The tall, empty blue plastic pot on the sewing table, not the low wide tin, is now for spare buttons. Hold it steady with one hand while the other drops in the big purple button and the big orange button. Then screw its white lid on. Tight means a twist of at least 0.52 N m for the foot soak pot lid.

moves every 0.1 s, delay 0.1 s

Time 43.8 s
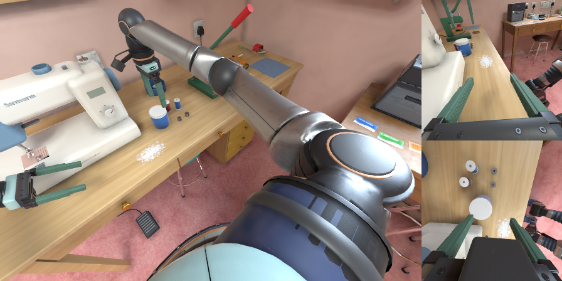C551 R449596373501600500568500426080e509554340 L403613307578536551555500416080e385566216

hold
hold
hold
R499500500
hold
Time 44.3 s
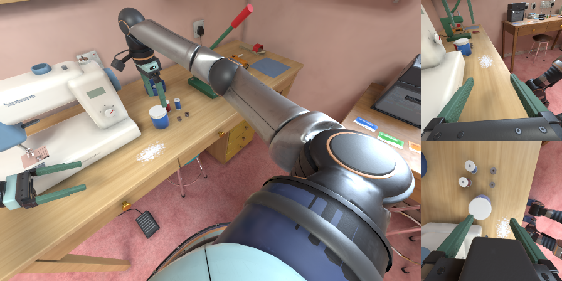C551 R449596373501600500568499426080e508554340 L403613307578536551555500416080e385566216

hold
hold
hold
hold
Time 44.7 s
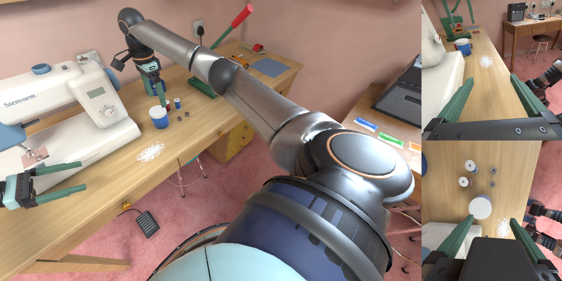C551 R449596373501600500568499427080e508554340 L403613307578536551555500416080e385566216

hold
hold
hold
hold
